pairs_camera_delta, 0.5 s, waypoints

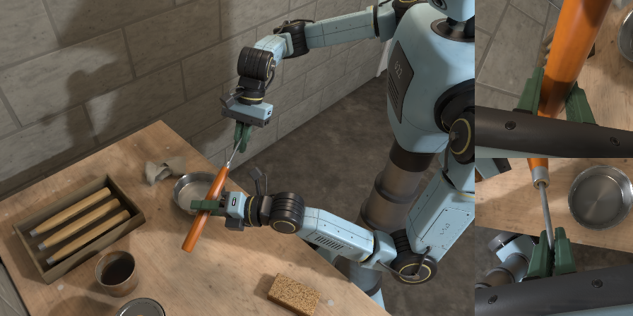R 7 -29 947, -16 89 42, -89 -32 32, 5. L -89 116 880, -94 -1 35, 31 43 84, 26. Camera 873, 0 -70 -71

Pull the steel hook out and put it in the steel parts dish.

R: position x=+25 y=-52 z=+17 rotation rx=+0.0 ry=+0.1 rz=+0.0 grip=-5 | L: position x=+0 y=+0 z=+0 grip=-26
